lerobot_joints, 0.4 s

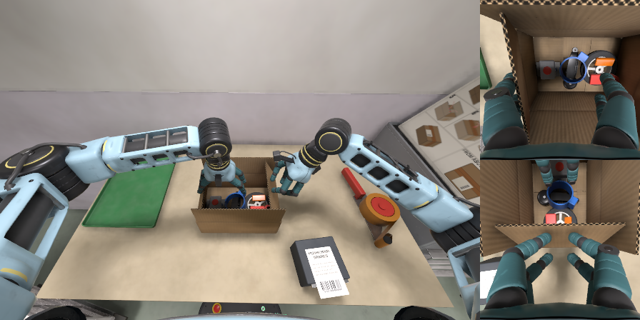R joints 45 48 -49 115 79 -87 54, 429 -123 169, 0 39 -92, 100 -1 0, 23, tips 18 -20 131, 19 20 131, -19 20 131, -19 -19 131. L joints 77 29 -85 108 -107 91 -12, 431 54 163, 10 0 -99, -1 -100 0, 112, tips 19 66 131, 19 -68 130, -19 -70 130, -19 66 131. Torso joints 763. Base. Head 0 50. Camera 132 -1 640, 65 0 -76, 0 -100 0
{"right_j1.pos": 45.0, "right_j2.pos": 48.4, "right_j3.pos": -48.6, "right_j4.pos": 114.7, "right_j5.pos": 79.2, "right_j6.pos": -86.6, "right_j7.pos": 54.5, "right_grip.pos": 21, "right_thumb_x.pos": 18.2, "right_thumb_y.pos": -19.8, "right_thumb_z.pos": 131.1, "right_index_x.pos": 18.6, "right_index_y.pos": 19.9, "right_index_z.pos": 130.9, "right_middle_x.pos": -18.6, "right_middle_y.pos": 19.5, "right_middle_z.pos": 131.1, "right_ring_x.pos": -18.6, "right_ring_y.pos": -19.5, "right_ring_z.pos": 131.3, "left_j1.pos": 76.9, "left_j2.pos": 29.4, "left_j3.pos": -85.0, "left_j4.pos": 108.5, "left_j5.pos": -107.1, "left_j6.pos": 91.1, "left_j7.pos": -12.3, "left_grip.pos": 100, "left_thumb_x.pos": 18.9, "left_thumb_y.pos": 65.7, "left_thumb_z.pos": 130.7, "left_index_x.pos": 18.6, "left_index_y.pos": -68.3, "left_index_z.pos": 130.0, "left_middle_x.pos": -18.6, "left_middle_y.pos": -69.7, "left_middle_z.pos": 129.6, "left_ring_x.pos": -18.6, "left_ring_y.pos": 66.0, "left_ring_z.pos": 131.0, "t1.pos": 763.4, "forward.pos": 0.0, "left.pos": 0.0, "turn_left.pos": 0.0, "pan.pos": 0.0, "tilt.pos": 49.6}

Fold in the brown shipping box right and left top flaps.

{"right_j1.pos": 29.2, "right_j2.pos": 49.3, "right_j3.pos": -42.2, "right_j4.pos": 109.0, "right_j5.pos": 90.7, "right_j6.pos": -66.3, "right_j7.pos": 36.4, "right_grip.pos": 22, "right_thumb_x.pos": 18.7, "right_thumb_y.pos": -20.4, "right_thumb_z.pos": 131.4, "right_index_x.pos": 18.6, "right_index_y.pos": 20.5, "right_index_z.pos": 131.3, "right_middle_x.pos": -18.6, "right_middle_y.pos": 19.8, "right_middle_z.pos": 131.1, "right_ring_x.pos": -18.6, "right_ring_y.pos": -19.8, "right_ring_z.pos": 131.3, "left_j1.pos": 76.1, "left_j2.pos": 24.1, "left_j3.pos": -86.2, "left_j4.pos": 103.3, "left_j5.pos": -108.7, "left_j6.pos": 89.9, "left_j7.pos": -11.8, "left_grip.pos": 93, "left_thumb_x.pos": 18.9, "left_thumb_y.pos": 65.9, "left_thumb_z.pos": 130.6, "left_index_x.pos": 18.6, "left_index_y.pos": -65.4, "left_index_z.pos": 130.9, "left_middle_x.pos": -18.6, "left_middle_y.pos": -63.5, "left_middle_z.pos": 132.4, "left_ring_x.pos": -18.6, "left_ring_y.pos": 66.0, "left_ring_z.pos": 130.8, "t1.pos": 763.3, "forward.pos": 0.0, "left.pos": 0.1, "turn_left.pos": 0.0, "pan.pos": 0.0, "tilt.pos": 49.5}
